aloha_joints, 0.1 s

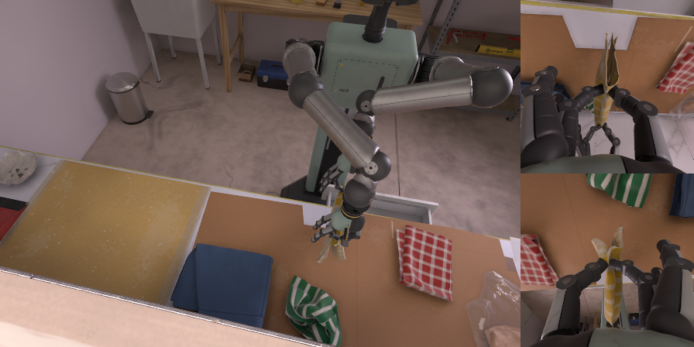R joints 110 -4 -120 56 -74 31 -119, 649 -4 1064, 5 0 -100, -1 -100 0, 0, tips 0 -8 143, 23 77 145, 0 9 142, -23 78 145. L joints 121 9 -110 119 -68 3 108, 464 -1 1066, 31 0 -95, 0 100 0, 1, tips 0 9 144, 23 -77 145, 0 -9 146, -23 -77 145. Torso joints 786. Base. Camera 1144 -155 1979, -60 -12 -79, -21 98 1
[2.116, 0.154, -1.912, 2.076, -1.194, 0.056, 1.891, 0.00, 0.000, 0.009, 0.144, 0.023, -0.077, 0.145, 0.000, -0.009, 0.146, -0.023, -0.077, 0.145, 1.922, -0.075, -2.088, 0.974, -1.288, 0.543, -2.081, 0.00, 0.000, -0.008, 0.143, 0.023, 0.077, 0.145, 0.000, 0.009, 0.142, -0.023, 0.078, 0.145, 0.786, 0.000, 0.000, 0.000]

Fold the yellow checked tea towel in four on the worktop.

[2.118, 0.172, -1.913, 2.093, -1.186, 0.050, 1.859, 0.00, 0.000, -0.002, 0.139, 0.023, -0.077, 0.145, 0.000, 0.006, 0.138, -0.023, -0.076, 0.146, 1.920, -0.067, -2.080, 0.981, -1.297, 0.537, -2.055, 0.00, 0.000, 0.012, 0.132, 0.023, 0.078, 0.145, 0.000, -0.015, 0.130, -0.023, 0.078, 0.144, 0.786, 0.000, 0.000, 0.000]
